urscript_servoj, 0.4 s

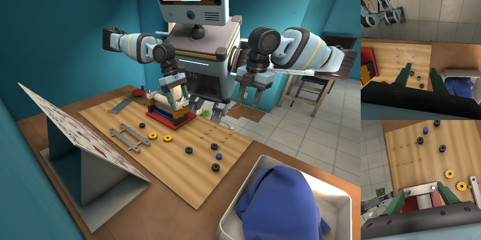R joints 140 17 -94 109 -82 61 14, 441 75 126, 7 42 -90, 98 -18 0, 79. L joints 153 72 -94 125 -70 103 34, 399 333 181, 0 0 -100, 35 94 0, 48. Torso joints 266. Base. Camera 1002 401 470, -72 -42 -55, -51 86 2
servoj([2.4410, 0.2963, -1.6339, 1.9101, -1.4395, 1.0710, 0.2381]) # right
rq_move(72) # right
servoj([2.6705, 1.2524, -1.6382, 2.1755, -1.2228, 1.8060, 0.5970]) # left
rq_move(143) # left
set_torso([0.266])
set_base([0.000, 0.000, 0.0000])

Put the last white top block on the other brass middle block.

servoj([2.4335, 0.2955, -1.6411, 1.9122, -1.4509, 1.0644, 0.2415]) # right
rq_move(86) # right
